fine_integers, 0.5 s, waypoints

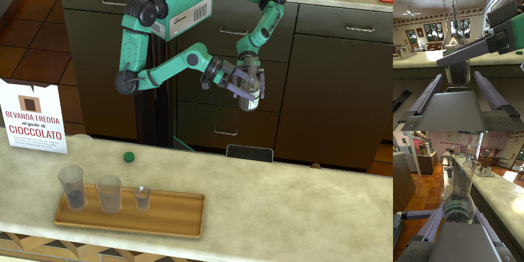R 555 -139 96, 87 36 -34, 38 -92 0, 63. L 522 -125 51, 65 -74 -15, -75 -66 0, 80. Camera 1348 -1289 1328, -47 51 -72, 73 69 2
55542,-13943,9580,-23613,-4714,-16528,6340,52166,-12501,5141,18575,-8433,16057,8000

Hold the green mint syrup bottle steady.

52597,-10374,9709,-22310,-6758,-15633,5309,52101,-12522,5166,18573,-8436,16055,8000
